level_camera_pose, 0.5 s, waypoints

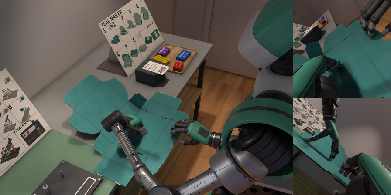R 113 891 809, -63 66 41, -62 -75 25, 40, tips 15 19 124, 21 74 125, 4 75 125, -12 75 122, -28 77 109. L -61 881 801, 1 100 5, -42 5 -91, 96, tips 15 16 120, 21 -106 124, 4 -107 125, -13 -107 122, -28 -104 102. Base. Camera 1635, -1 64 77, 100 1 0
R528723452437566541438425525040t500500500i500500500m500500500r500500500l500500500 L485720450501600505458505409096t500500500i500500500m500500500r500500500l500500500 B500500500

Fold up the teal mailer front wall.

R520710457437566541438426525041 L485723450501600500458501409096t499500500m498498501
